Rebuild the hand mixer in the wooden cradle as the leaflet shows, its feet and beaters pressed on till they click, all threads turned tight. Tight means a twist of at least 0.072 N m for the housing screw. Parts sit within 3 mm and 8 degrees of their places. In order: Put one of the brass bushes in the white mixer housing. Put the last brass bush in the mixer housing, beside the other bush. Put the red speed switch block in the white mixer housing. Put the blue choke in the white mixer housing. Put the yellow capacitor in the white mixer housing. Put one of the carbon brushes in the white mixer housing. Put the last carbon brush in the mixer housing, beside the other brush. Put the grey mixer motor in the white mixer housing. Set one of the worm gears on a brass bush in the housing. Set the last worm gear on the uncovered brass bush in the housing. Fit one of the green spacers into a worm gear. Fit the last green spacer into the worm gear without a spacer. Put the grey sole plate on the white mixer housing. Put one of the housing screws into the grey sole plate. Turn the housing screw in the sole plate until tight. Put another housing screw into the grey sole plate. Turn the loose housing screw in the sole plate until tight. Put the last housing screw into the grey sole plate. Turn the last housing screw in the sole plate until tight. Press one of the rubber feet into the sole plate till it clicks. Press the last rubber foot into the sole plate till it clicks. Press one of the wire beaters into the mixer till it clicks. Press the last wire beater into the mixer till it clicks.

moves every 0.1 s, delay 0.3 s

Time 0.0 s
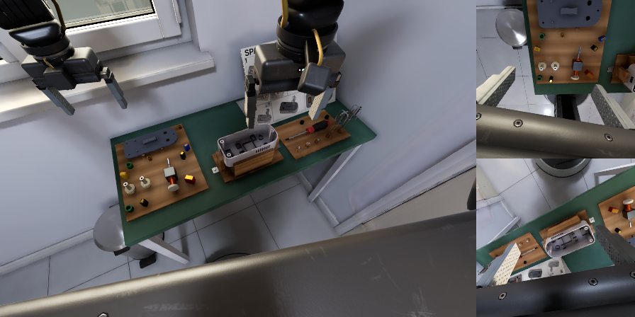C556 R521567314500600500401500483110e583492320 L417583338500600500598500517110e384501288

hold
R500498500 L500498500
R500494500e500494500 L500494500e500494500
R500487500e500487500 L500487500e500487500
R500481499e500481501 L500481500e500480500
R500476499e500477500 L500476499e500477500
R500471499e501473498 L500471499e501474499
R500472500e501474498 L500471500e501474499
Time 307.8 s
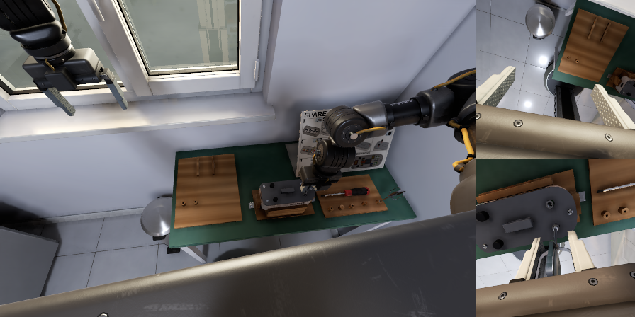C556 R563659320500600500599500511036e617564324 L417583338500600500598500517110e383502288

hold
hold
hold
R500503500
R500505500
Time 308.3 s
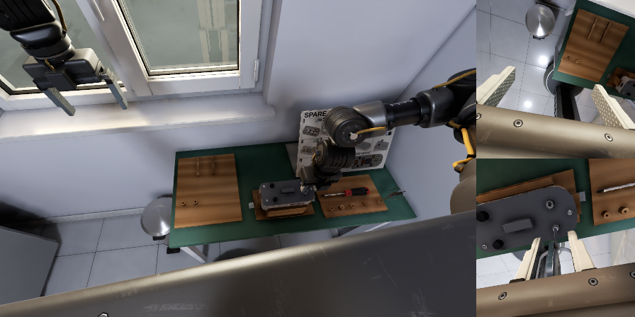C556 R563659320500600500599500511036e617564324 L417583338500600500598500517110e383502288

R500508500
R500510500
hold
hold
hold
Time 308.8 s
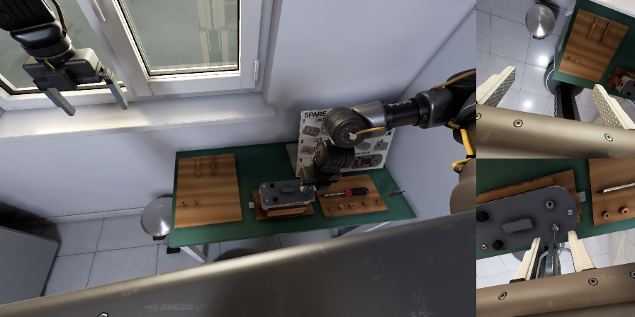C556 R563660321500600501599500511036e617564325 L417584339500600500598500517110e384502288

hold
R500504499
R501502499
R500500499
R500498499
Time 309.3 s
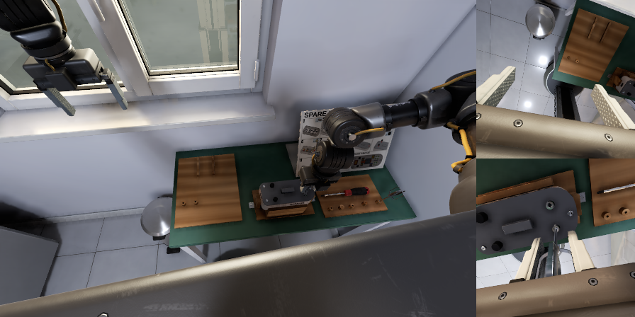C556 R563660321500600501599500511036e617565325 L417584338500600500598500517110e384502288

R500497499
hold
hold
hold
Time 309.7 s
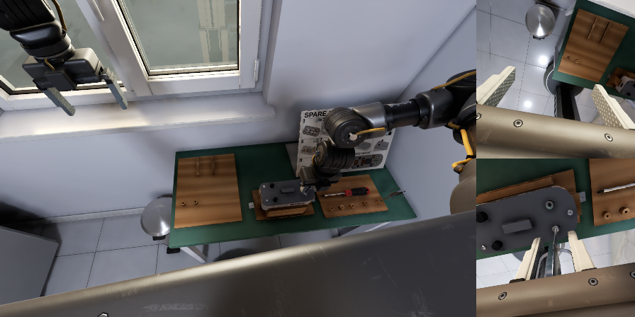C556 R562660320500600500599500511036e617564324 L417583338500600500598500517110e383502288

R500500500
R500502500500500500516
hold
hold
hold
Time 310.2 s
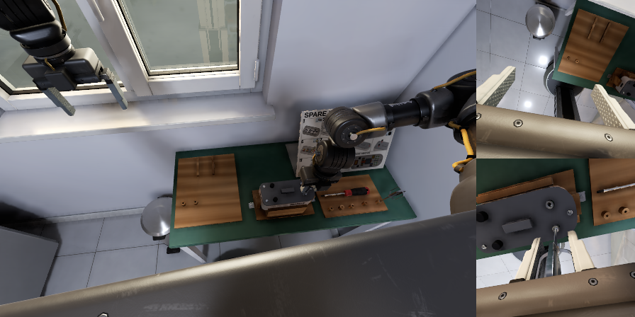C556 R563660320500600500599500511036e617564324 L417583338500600500598500517110e383502288

R500499500
R500493500
R500486501
R499483508
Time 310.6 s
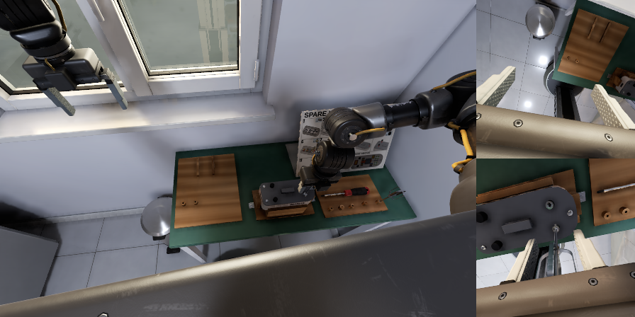C556 R563660320500600500599500511052e617564324 L417583338500600500598500517110e383502288

R498485517
R498491532
R500497541
R512501537
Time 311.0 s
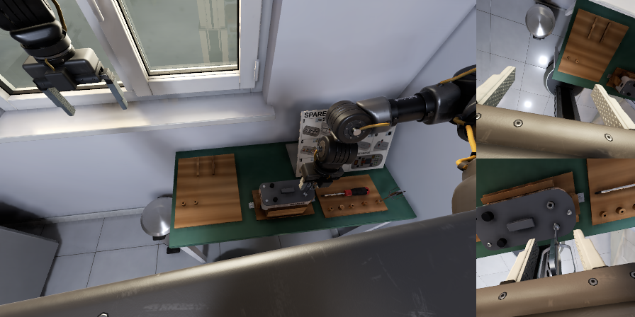C556 R562655323500600501599500511052e617560325 L417583338500600500598500517110e383502288

R527502524e516493489
R547504506
R561505493
R568506486
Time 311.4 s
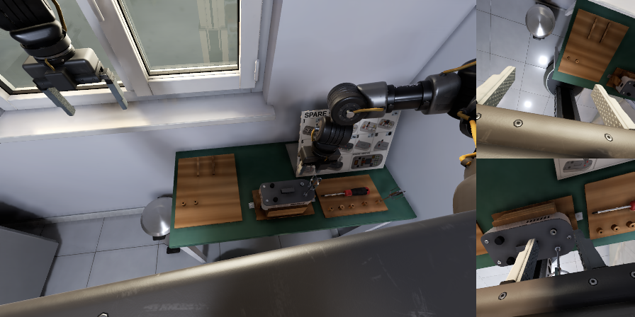C556 R567654336500600500599500511052e620558323 L417584338500600500598500517110e384502287

R570506486
R568506487
R568506487
R568506487
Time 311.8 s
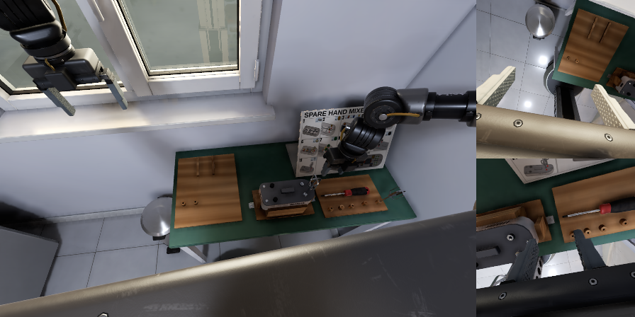C556 R591656333500600500599500511052e637557307 L417583338500600500598500517110e383502288

R569506487
R569506486
R566506487
R560505488
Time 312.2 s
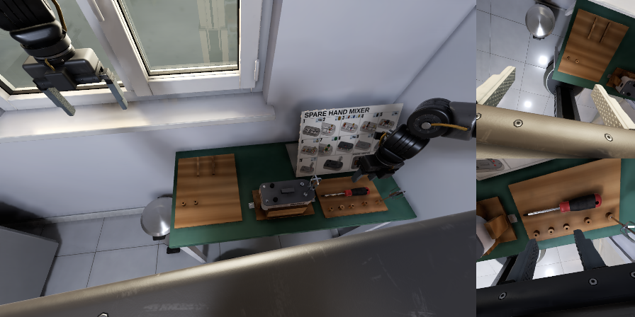C556 R618659328500600500599500511052e649556287 L417584338500600500598500517110e384502288

R549504491
R534502494
R520502496
R510501498
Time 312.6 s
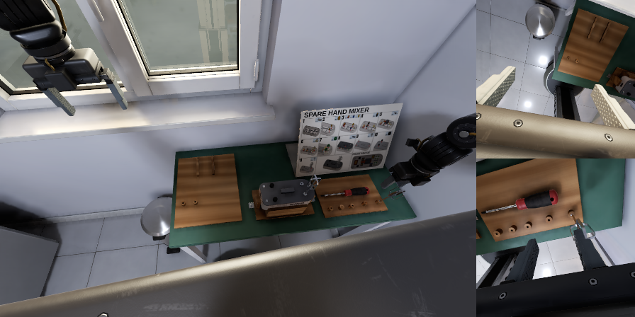C556 R641661323499600500599501511052e654555276 L417583338500600500598500517110e383502288

hold
hold
hold
hold
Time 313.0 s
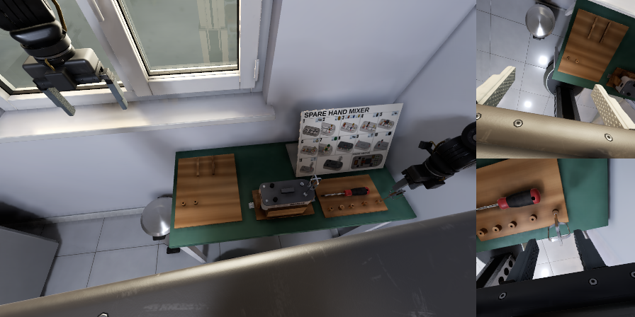C556 R647662322500600500599500511052e654555274 L417583338500600500598500517110e383502288

hold
R499500500
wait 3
R501503499501500501500
R502508498502500502500
R503517497503499503500
R502526497503499503500
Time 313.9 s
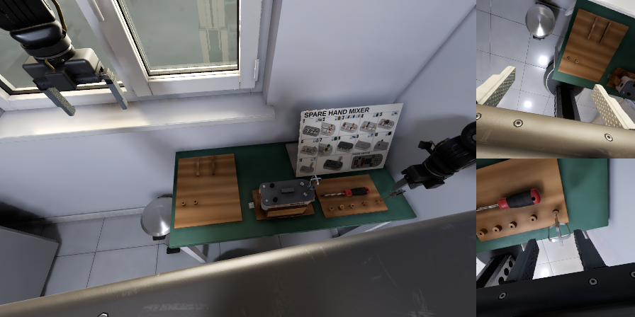C556 R647662322499600501599500511052e654555274 L417584338500600500598500517110e383502288

R501534499
R499537500501500501500e492510522
R498536502e490512524
R498530502e491513519
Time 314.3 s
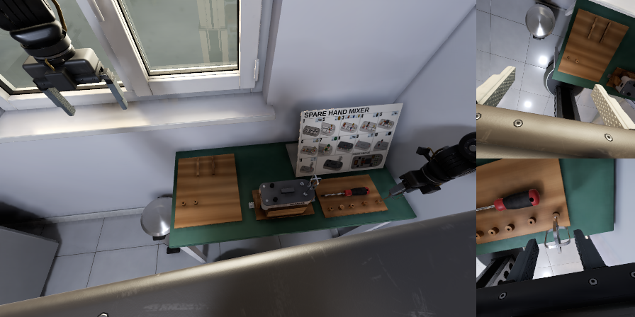C556 R648671322496600504599504512052e654557276 L417583338500600500598500517110e383502288

R499523501e494514510
R499514500
R500506500
hold
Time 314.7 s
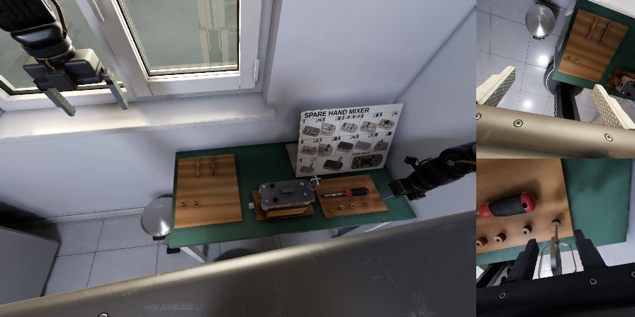C556 R647684322496600504599504512052e650563283 L417584338500600500598500517110e383502287

R500500500
R500500500500500500473
hold
hold
hold
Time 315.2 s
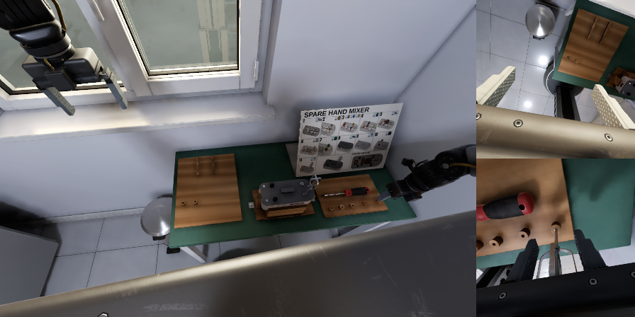C556 R647685322496600504599504512052e650564284 L417583338500600500598500517110e383502288

hold
hold
hold
hold
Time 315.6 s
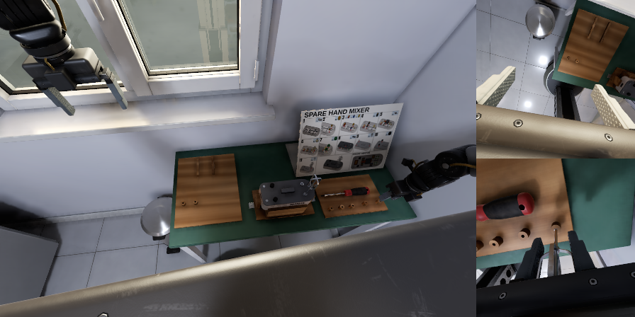C556 R647685322496600504599504512036e650564284 L417583338500600500598500517110e383502288

R499489500499500498500
R497477501497500497500
R491469503497500497500
R483468504497500497500
R470465506
R458461508
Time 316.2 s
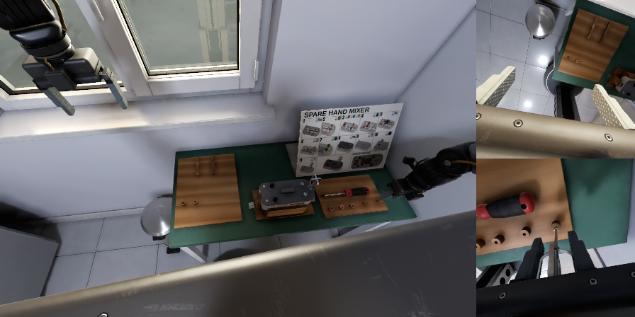C556 R646680322498600502599502512036e651560282 L417583338500600500598500517110e383502288

R450459509
R448460509
R444464510
R441470511
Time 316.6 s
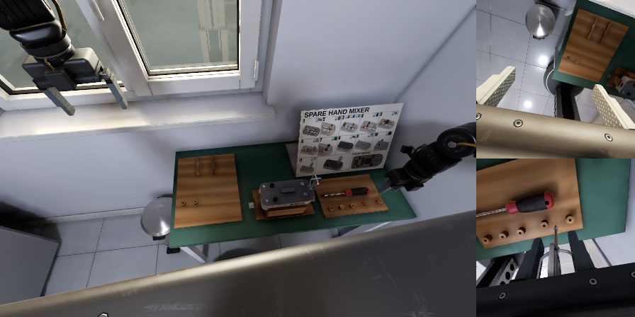C556 R634665325500600501599499512036e652556281 L417583338500600500598500517110e383502288

R437479512499501501500e479496542
R435487513
R433493513
R434498512
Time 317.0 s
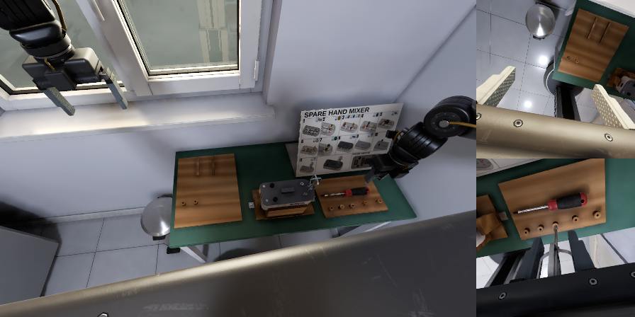C556 R613652329500600501599499512036e647555291 L417583338500600500598500517110e383502288

R438500509
R443500505500500500500
R450499498
R455500492e467501529
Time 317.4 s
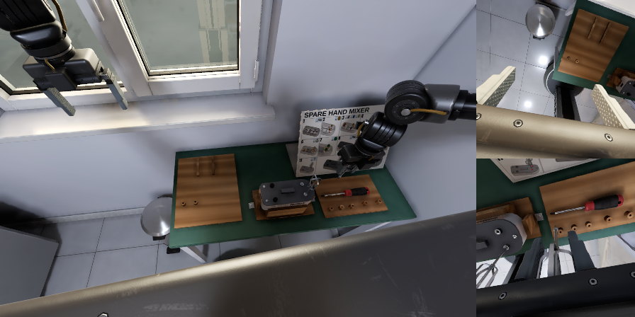C556 R587650334500600500599500511036e634556311 L417584338500600500598500517110e383502288

R464502489e470497524
R471505489e473497520
R482509493e483502512
R493511496e492504505
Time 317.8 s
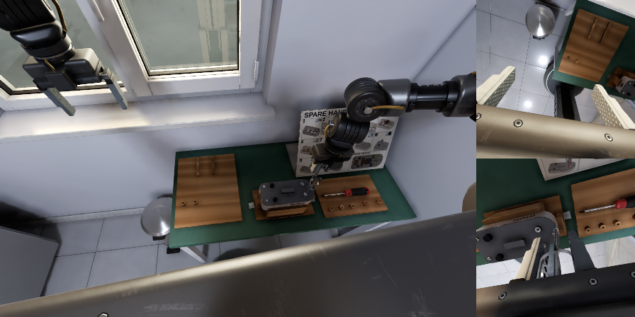C556 R568650333500600500599500511036e620557323 L417584338500600500598500517110e383502288

R499508499e498504501
hold
hold
hold
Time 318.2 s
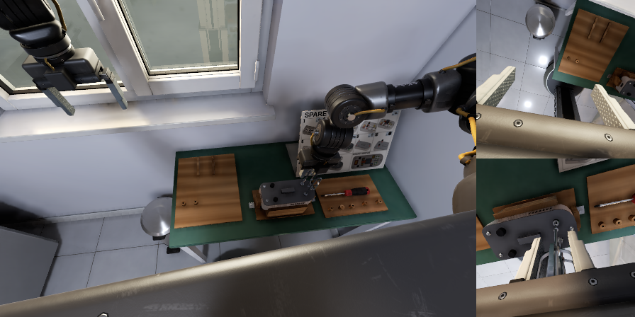C556 R561653330500600500599500511036e616558326 L417583338500600500598500517110e384502288

R500500500
R500501500
R500502500
R500504500
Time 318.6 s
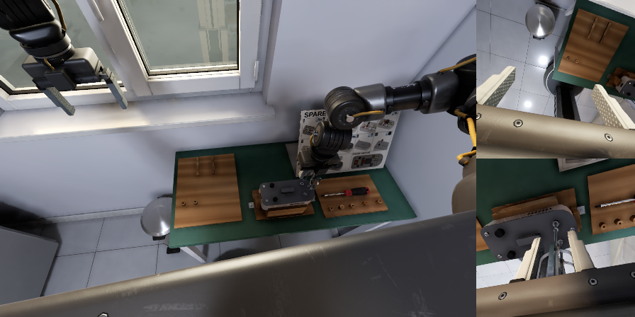C556 R561654331500600500599500511036e615558326 L417583338500600500598500517110e383502288

R500505500
R500506500
R500505500
R500505500
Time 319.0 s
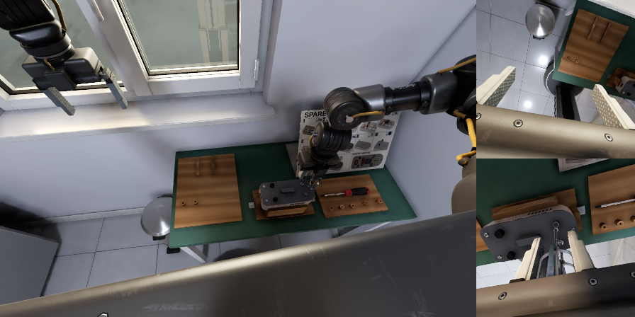C556 R561655331500600500599500511036e615559326 L417583338500600500598500517110e383502288

R500504500
R500505500
R500506500
R500506500
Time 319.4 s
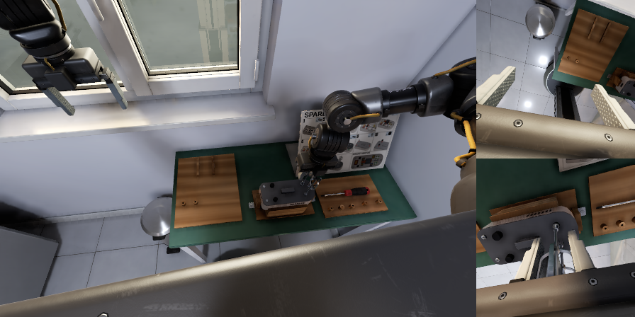C556 R561657331500600500599500511036e615560326 L417583338500600500598500517110e384502288

R500505499
R500503499
hold
R500500500
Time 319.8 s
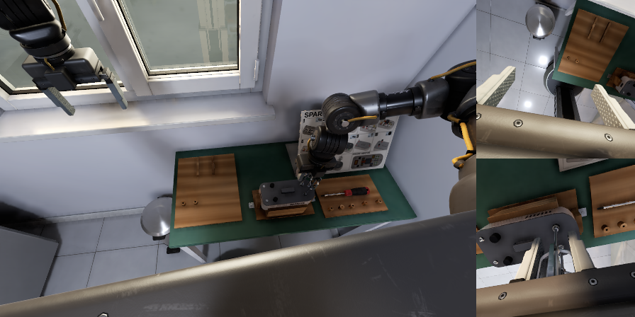C556 R561659331500600500599500511036e615562326 L417583338500600500598500517110e383502288

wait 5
R500503500
R500505500
R500507500
R500510500
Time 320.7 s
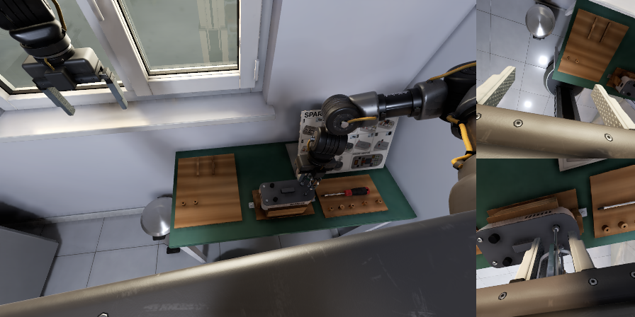C556 R561659331500600500599500511036e615562326 L417583338500600500598500517110e383502288

hold
hold
hold
R500505500
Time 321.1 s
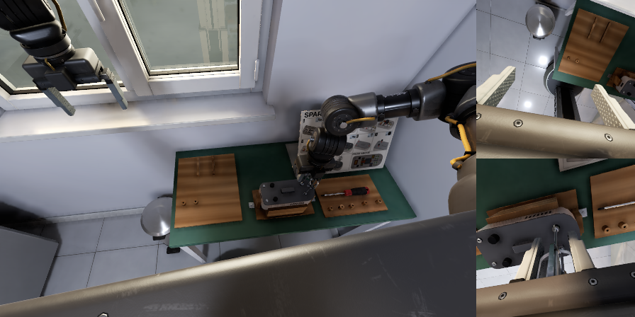C556 R561660331500600500599500511036e615562327 L417583339500600500598500517110e384502288

R500502500
R500500500
R500497500
hold
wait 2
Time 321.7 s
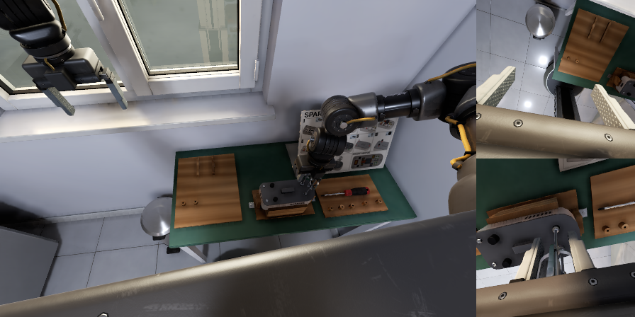C556 R561660331500600500599500511036e615562326 L417583338500600500598500517110e383502288

hold
hold
R500500500
R500501499500500500516
